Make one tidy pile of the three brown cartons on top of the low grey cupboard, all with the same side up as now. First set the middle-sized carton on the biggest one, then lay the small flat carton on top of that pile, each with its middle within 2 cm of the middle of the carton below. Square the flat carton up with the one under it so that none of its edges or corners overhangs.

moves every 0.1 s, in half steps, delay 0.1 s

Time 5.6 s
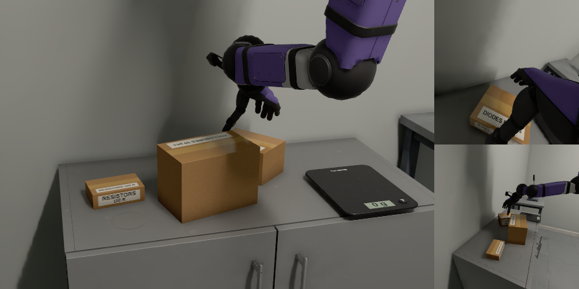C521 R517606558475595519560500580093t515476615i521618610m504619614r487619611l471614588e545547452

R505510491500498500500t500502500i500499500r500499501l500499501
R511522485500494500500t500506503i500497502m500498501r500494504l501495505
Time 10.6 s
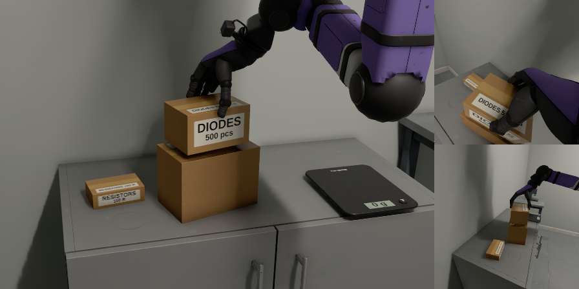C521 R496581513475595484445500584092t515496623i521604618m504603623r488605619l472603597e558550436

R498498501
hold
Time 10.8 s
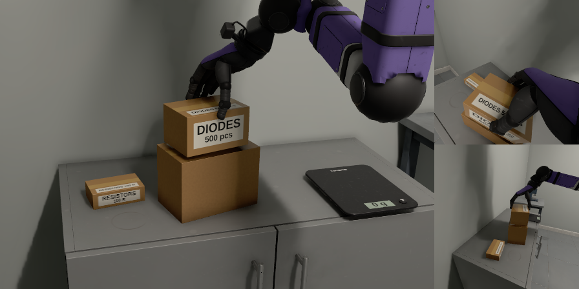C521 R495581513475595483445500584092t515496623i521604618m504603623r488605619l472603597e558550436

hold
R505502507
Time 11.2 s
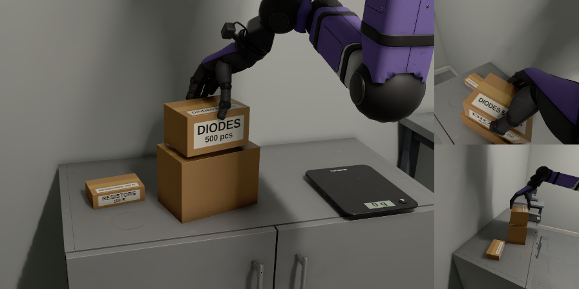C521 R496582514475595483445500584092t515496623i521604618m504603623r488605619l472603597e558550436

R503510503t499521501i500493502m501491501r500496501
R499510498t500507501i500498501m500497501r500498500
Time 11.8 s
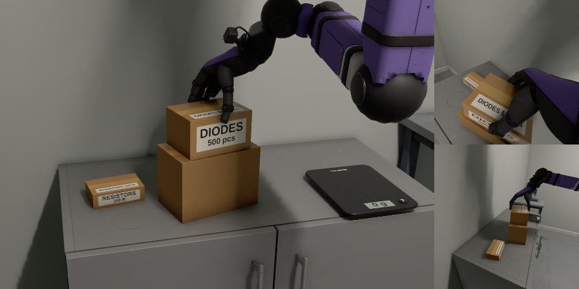C521 R497584514474595483445500584093t515492622i521606617m504605622r488607618l472604596e558550436

Rt500489495i500511494m500511494r500509495l499509493
Rt500486493i500508496r500506496l500506496
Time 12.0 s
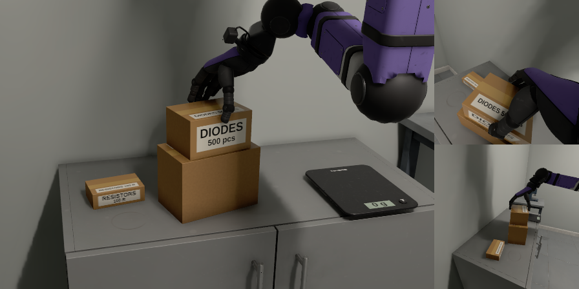C521 R497584514474595483445500584093t515491621i521609615m504608621r488610617l472607594e558550436

Rt500489496i500504498r500506496
Rt499496498
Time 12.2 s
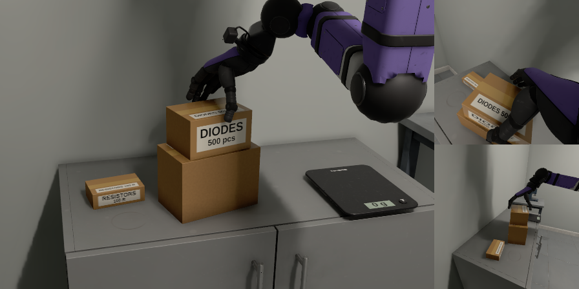C521 R497584514475595483445500584093t515480617i521616612m504616617r488615614l472613590e558550436

Rt500499499
R498490501
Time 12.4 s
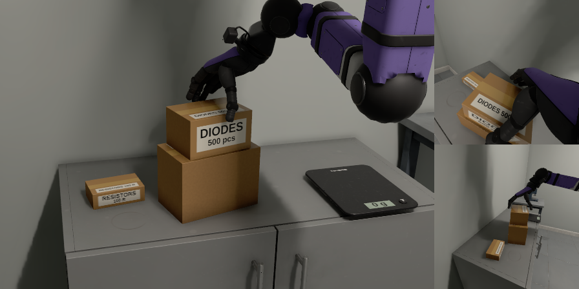C521 R497584514475595483445500584093t515478616i521615612m504617616r487617612l472613590e558550436

R492474501t500503501i500496503m500495503r500496503l500496503
R470454511502502499500t501512506i500488507m500488507r500488507l500489508
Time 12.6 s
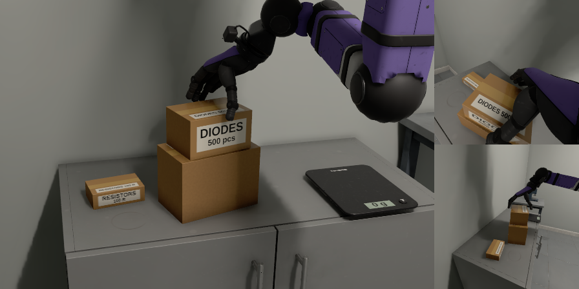C521 R496583514474595483445500584093t514479616i521615612m504617616r487617612l472612590e558550436

R444442517501502497500r500488507l500489508
R415450525502502495500i500494503m500495503r500494503l500495504
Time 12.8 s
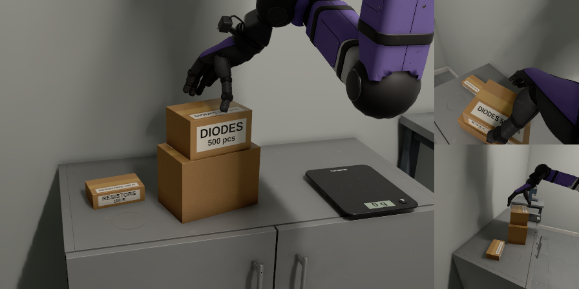C521 R493578515475595484446500584093t515485619i521608617m504609621r488610617l472605596e557550439

R401468529504504494500i500497502m500497501r500497501l500498502
R412494518504504494500t500498499i500499500
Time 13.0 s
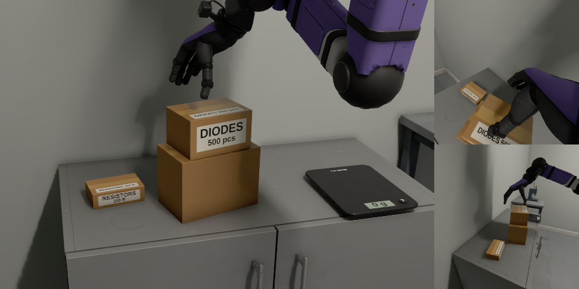C521 R484573519477596485447500585093t515490622i521604618m504606623r488606619l472602598e554549447

R436508512504504494500t500505500i500492503m500494501
R450518510504504494500t499500500i501500500m500499500
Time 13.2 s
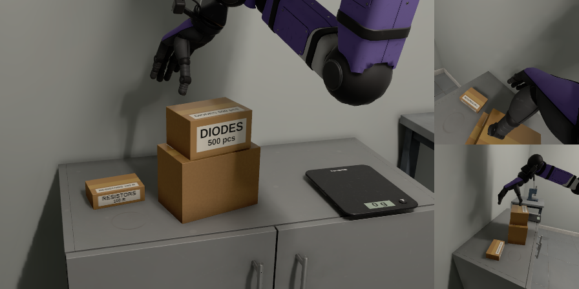C521 R475572520478597487448500585093t515490621i521603619m504604623r488605619l472601598e550548449

R452520509505504496500t500511502i500496501m500497500
R457526505504504494500t500498500i500503499m500502500
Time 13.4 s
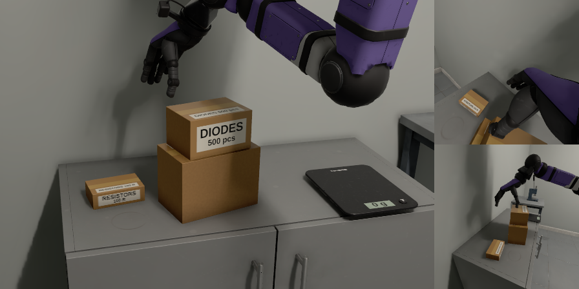C521 R470574521480597488449501586093t515492622i521601620m504602623r488605619l472601599e549548447

R461532501506504493500
R463534500506504493500
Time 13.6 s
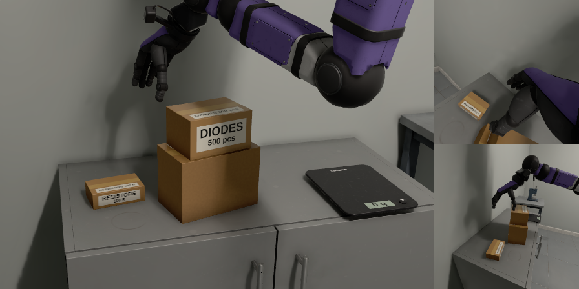C521 R465576521482598489450501587092t515494622i521601620m504603623r488605619l472601599e547548446

R465538500506504493500t500498500
R457546496507506491500
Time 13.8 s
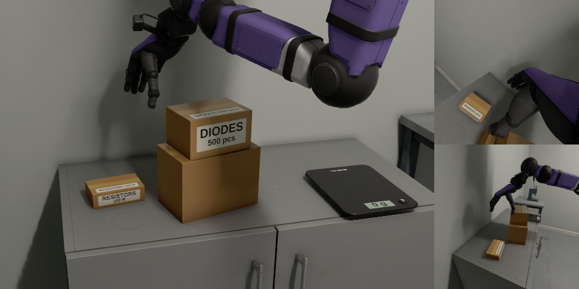C521 R461580521484598490451500587093t515491622i521602619m504604623r488605619l472601599e544548445

R444562487509508485500
R441574477510510483500
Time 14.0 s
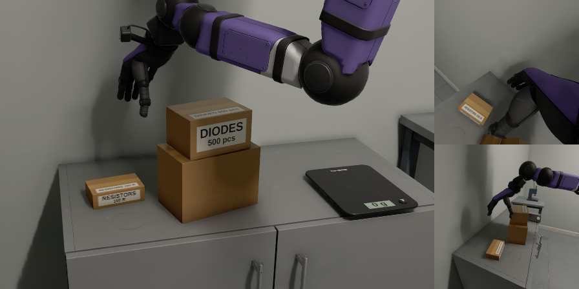C521 R456585521487599493453500588093t515491622i521602619m504604623r488605619l472601599e541547446

R445584473509510481500
R459590474508508484500
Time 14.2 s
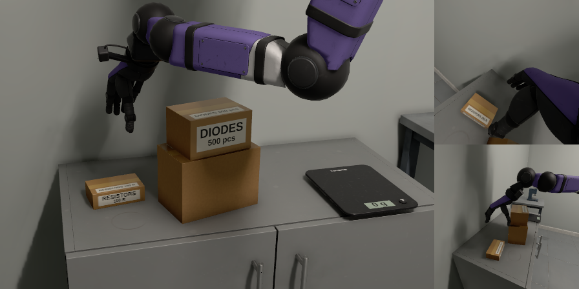C521 R451591519491600495455500590093t515491622i521602619m504604623r488605619l472601599e534546446

R473592483506506489500
R492588492
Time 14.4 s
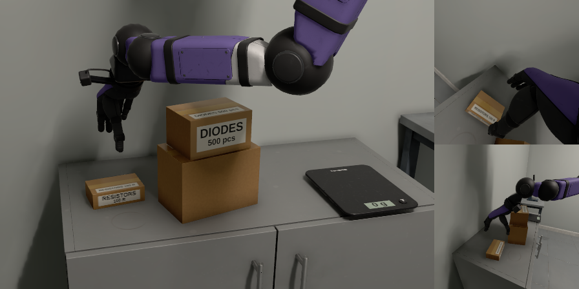C521 R446602516499600499459500591093t515491622i521602619m504604623r488605619l472601599e528544446

R499574498
R500554500
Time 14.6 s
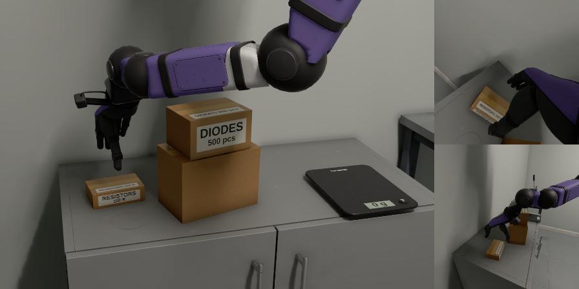C521 R446611515500600500459500591093t515491622i521602619m504604623r488605619l472601599e526543447

R500532500
R502516499
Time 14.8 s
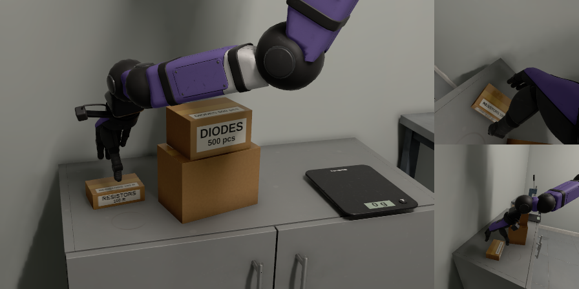C521 R446616515500600500459500591093t515491622i521602619m504604623r488605619l472601599e525542447

hold
R500502500
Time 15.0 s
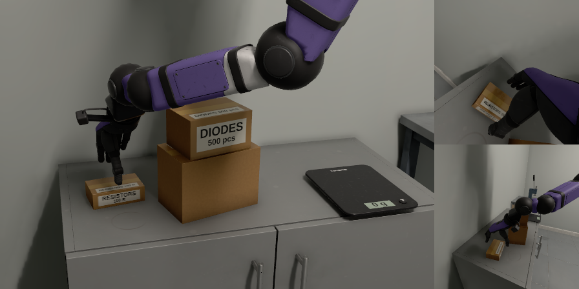C521 R446617515500600500459500591093t515491622i521602619m504604623r488605619l472601599e525542448

hold
hold
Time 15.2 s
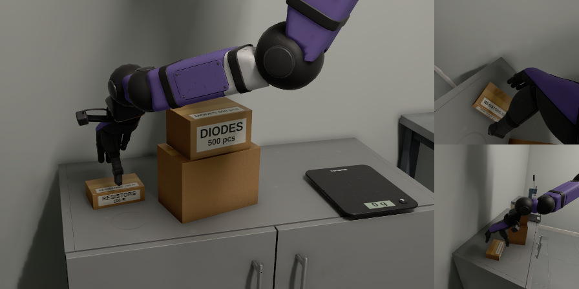C521 R446617515500600500459500591093t515491622i521602619m504604623r488605619l472601599e525542448

R503510503
R506524504502500499500t500503500i500498501m500497500r500495500l500497502
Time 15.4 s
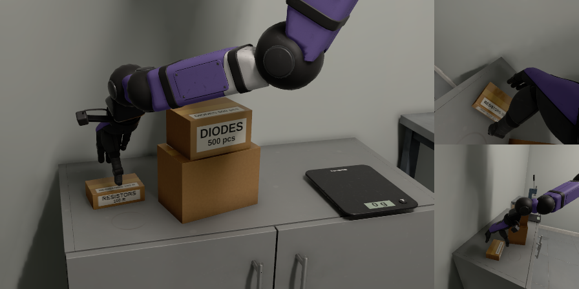C521 R446617515500600500459500591093t515491622i521602619m504604623r488605619l472601599e525542448

R506544504t500511500i500491503m500489500r500488500l500492504
R501554502t500511500l500492504
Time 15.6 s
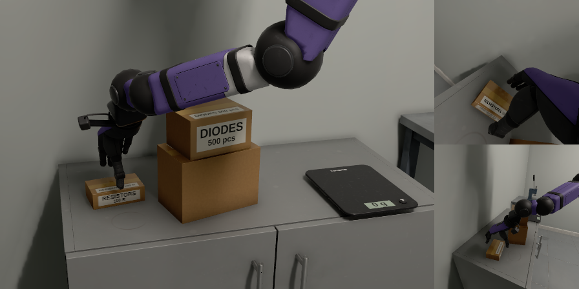C521 R447620516500600500460500591093t515493622i521601620m504602623r488601619l472600600e525542448

R501544502t500501500i500499500m500501500r500497500l500497502
R500528500t500506501i500497501m500499500r500497500l500497501
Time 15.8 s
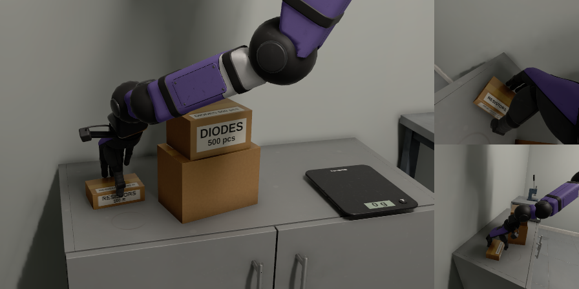C521 R447626516500600501459500591079t515501622i521595622m504595623r488594619l472594602e523541449

Rt500509500i500495501m500497500r500499500l500499501
Rt500511500i500493502r500496500l500497501
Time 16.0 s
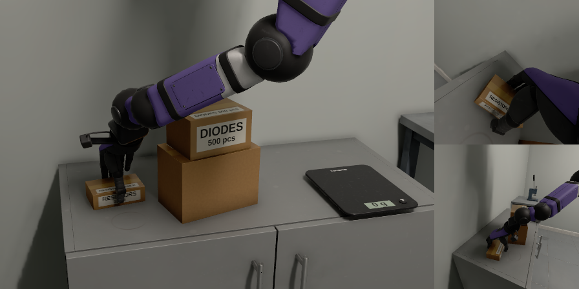C521 R447628516500600501459500591079t515502623i521595622m504596623r488593619l472593603e521540450

Rt500505500i500496501r500497500
Rt500504500i500496501m500497500r500495500l500496501
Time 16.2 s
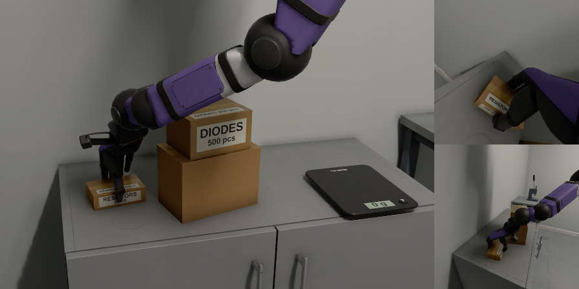C521 R447628516500600501459500591070t515507623i521592622m504593623r488592619l472591603e521540450

Rt500506500i500495501m500497500l500497501
Rt500508499i500494501m500496500r500497500
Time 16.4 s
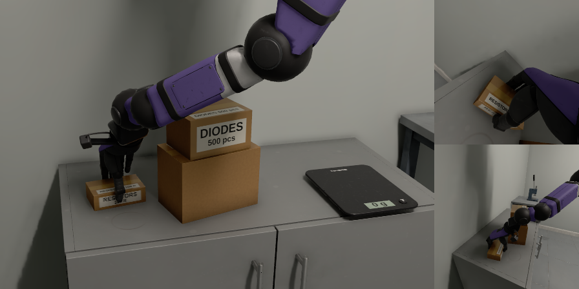C521 R447628516500600501459499591069t515507623i521591622m504592623r488589619l472589604e521540450

Rt501511499i500494501m500496500r500498500l500498501
Rt501513499i500493501m500496500l500498501
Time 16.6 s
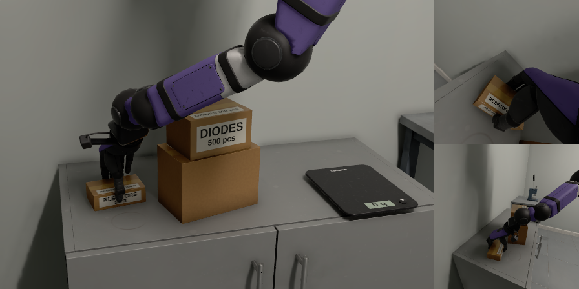C521 R447628516500600501459500591067t515507623i521590623m504590623r488589619l472588604e521540450

Rt501515498i499492501m500496499r500498500l500497501
Rt501516498i499491501m500496499
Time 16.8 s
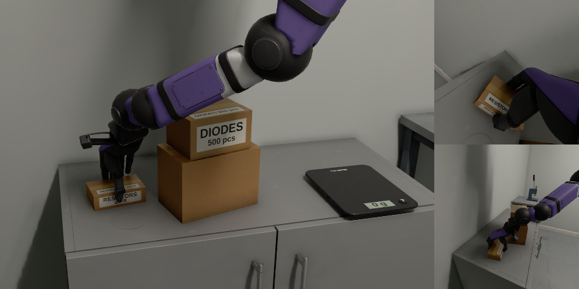C521 R447628516500600501459499591066t515508622i521589623m504589623r488589619l472587605e521540450

R500498500t501518498i500490501m500495499r500497500
R500486500t501519498e499484503
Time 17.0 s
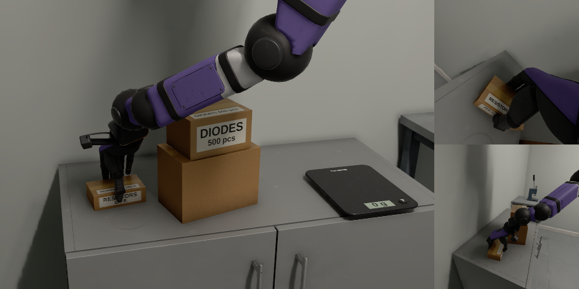C521 R447628516500600501459499591066t515508622i521589623m504588623r488588619l472585605e521540450

R500468500e499466503
R498452501e500454500
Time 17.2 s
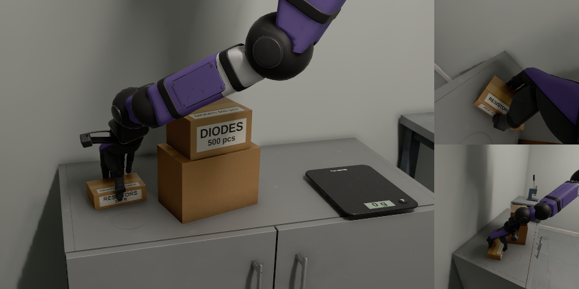C521 R447627516500600500459500591065t516508622i521589623m504588623r488588619l472585606e521540450

R498442501e506456498
R500446500e506458498
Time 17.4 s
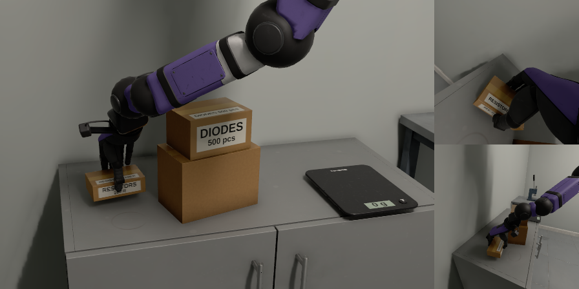C521 R447621516500600501459499591065t516508622i521589623m504588623r488588619l472585606e521535450

R500450500e502458499
R500458500e498456501
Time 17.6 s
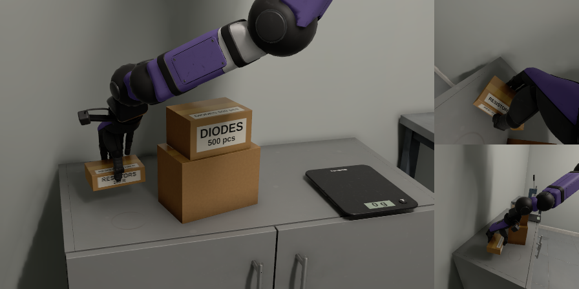C521 R447616516500600500460500591065t516508622i521589623m504588623r488588619l472585606e522531450

R498456501e500456500
R500456500e500456500
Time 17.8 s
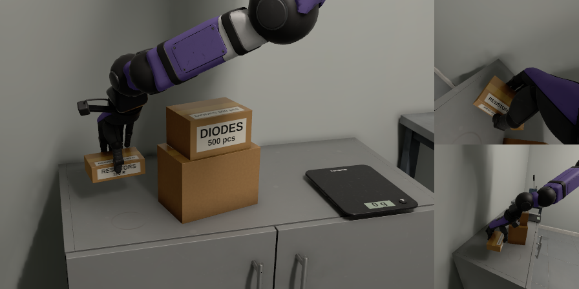C521 R447611516500600500460500591065t516508622i521589623m504588623r488588619l472585606e522526450

R498458501e499454503
R500468500e493452505
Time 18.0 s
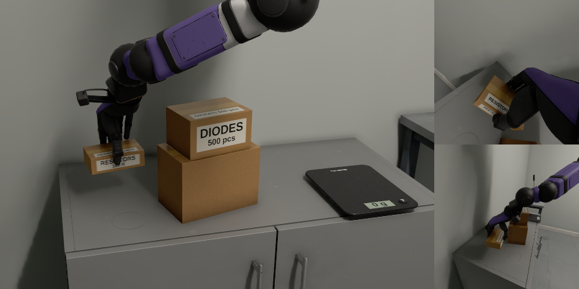C521 R447607516500600501459500591065t516508622i521589623m504588623r488588619l472585606e522522450

R500482500e493466505
Re497486503
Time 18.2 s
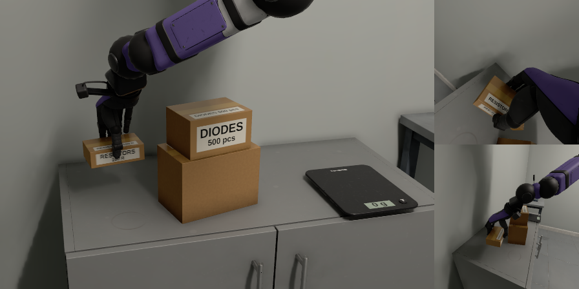C521 R446604516500600501459499591065t516508622i521589623m504588623r488588619l472585606e521517450

hold
Rt500518498r500497500
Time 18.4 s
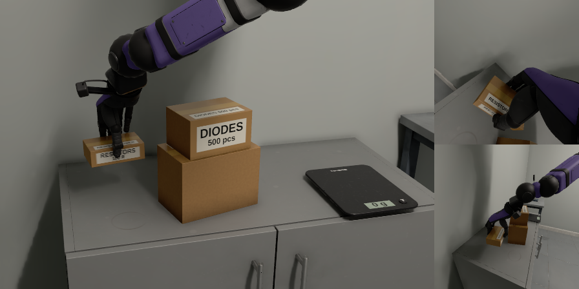C521 R447604516500600500459500591065t516508622i521589623m504588623r488588619l472585606e521515450

hold
hold
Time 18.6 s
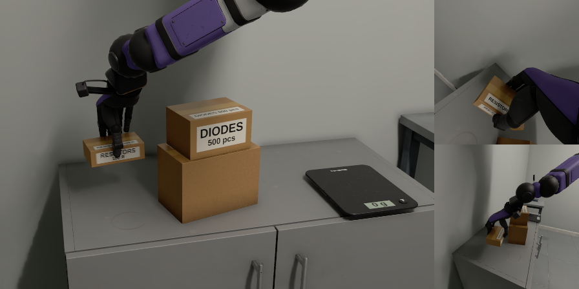C521 R447604516500600500459500591065t516508622i521589623m504588623r488588619l472585606e521515450

R500492500
R500482500
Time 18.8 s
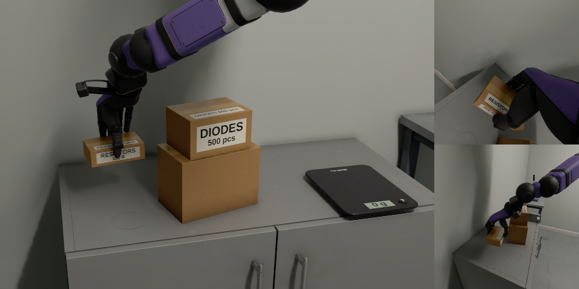C521 R447604516500600500459500591065t515508622i521589623m504588623r487588619l472585606e521515450

R498456501
R498428501
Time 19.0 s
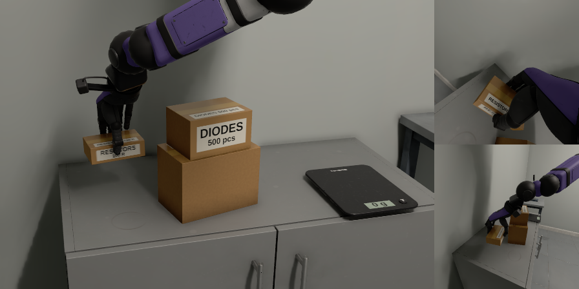C521 R447602516500600500460500591065t515508622i521589623m504588623r487588619l472585606e522516450

R503406501
R511398500499498498500
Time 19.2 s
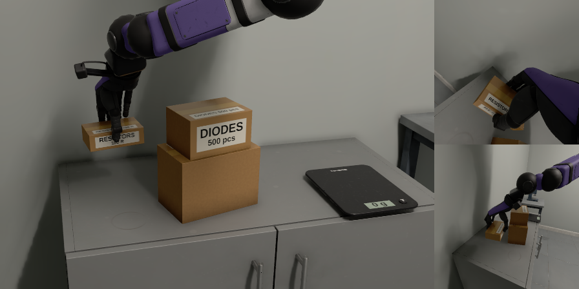C521 R447593516500600501460499591065t515508622i521589623m504588623r487588619l472585606e524517448

R528400499
R546406500500496500500
